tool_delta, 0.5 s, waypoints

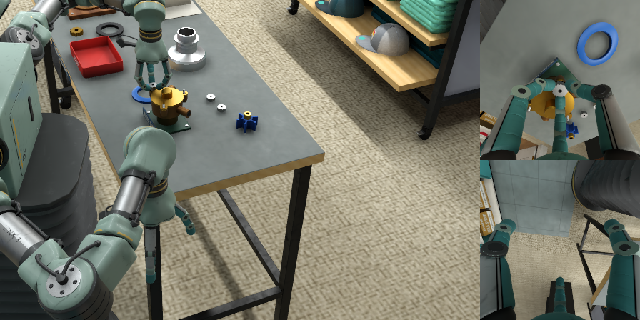R -118 972 894, 0 100 0, -3 0 100, 142, tips 0 -82 147, 71 41 147, -71 41 147. L -191 1054 1574, 0 100 0, -23 0 97, 19, tips 0 18 146, 15 -9 146, -16 -9 146. Base. Camera 1162, 3 64 77, 100 -5 0

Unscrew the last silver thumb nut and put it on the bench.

R500500500500500500500 L498500496500500368485t500489495i485507492m512508493 B500500500
